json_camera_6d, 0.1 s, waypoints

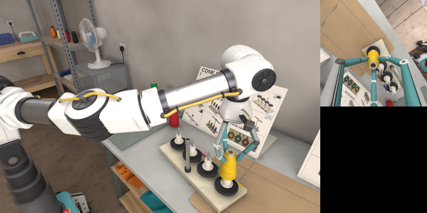R 211 151 623, 8 86 50, -89 -16 42, 32, tips 0 -23 199, 18 11 199, -20 12 199. Base. Camera 630, -6 -86 -50
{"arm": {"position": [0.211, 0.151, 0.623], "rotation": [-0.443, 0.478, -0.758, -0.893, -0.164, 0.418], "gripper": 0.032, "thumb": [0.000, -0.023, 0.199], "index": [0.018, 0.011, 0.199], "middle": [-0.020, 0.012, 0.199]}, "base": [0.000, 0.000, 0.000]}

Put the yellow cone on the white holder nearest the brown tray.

{"arm": {"position": [0.213, 0.167, 0.632], "rotation": [-0.444, 0.475, -0.760, -0.893, -0.164, 0.419], "gripper": 0.018, "thumb": [0.000, -0.014, 0.196], "index": [0.005, 0.005, 0.194], "middle": [-0.004, 0.003, 0.194]}, "base": [0.000, 0.001, 0.000]}
